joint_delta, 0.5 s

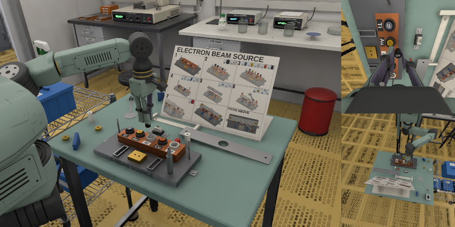R joints -62 110 77 102 68 98 46, 692 59 119, 0 1 -100, 100 0 0, 18. Torso joints 617. Base. Camera 40 -482 595, 72 49 -49, 54 -84 -5

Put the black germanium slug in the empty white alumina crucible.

R600521496544471478355497 B500500500
